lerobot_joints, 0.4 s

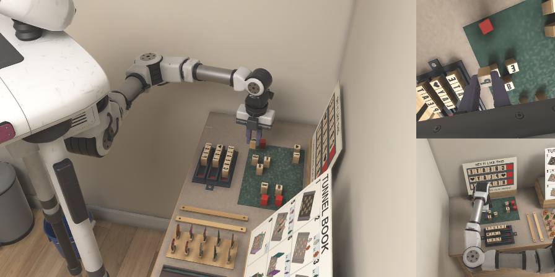R joints -37 88 84 104 91 96 81, 720 -130 87, 0 0 -100, 52 -86 0, 19. Torso joints 619. Base. Camera -41 -838 966, 48 59 -65, 78 -63 0
{"j1.pos": -36.7, "j2.pos": 88.2, "j3.pos": 84.1, "j4.pos": 104.4, "j5.pos": 90.6, "j6.pos": 96.2, "j7.pos": 81.4, "grip.pos": 17, "t1.pos": 619.4, "forward.pos": 0.0, "left.pos": 0.0, "turn_left.pos": 0.0}

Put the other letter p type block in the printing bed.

{"j1.pos": -47.2, "j2.pos": 85.8, "j3.pos": 83.5, "j4.pos": 126.3, "j5.pos": 89.5, "j6.pos": 97.9, "j7.pos": 63.9, "grip.pos": 12, "t1.pos": 624.1, "forward.pos": -0.2, "left.pos": -0.1, "turn_left.pos": 0.0}
